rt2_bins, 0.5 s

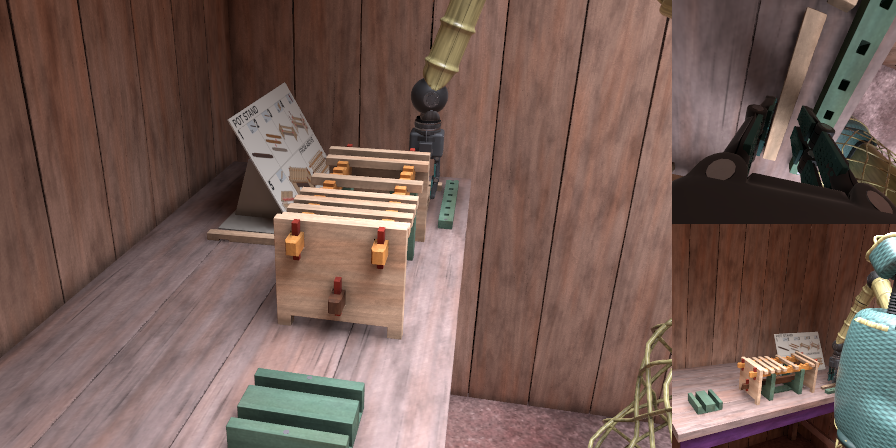R 631 -466 58, 0 0 -100, -100 5 0, 31. Base. Camera 610 1067 621, 14 -91 -40, -99 -16 0

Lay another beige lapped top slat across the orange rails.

0 128 127 115 128 128 128 184 128 128 128
